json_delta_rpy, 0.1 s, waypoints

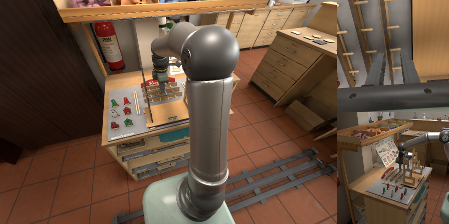R 545 11 98, -1 0 -100, -100 1 1, 24. Base. Camera 7 129 551, 62 -18 -76, -28 -96 0

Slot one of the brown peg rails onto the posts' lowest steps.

{"arm": {"position": {"x": 6.2, "y": -6.1, "z": -18.0}, "rotation": {"roll": -0.1, "pitch": -0.5, "yaw": 0.2}}, "base": {"forward": 0.0, "left": 0.1, "turn_left": 0.0}}
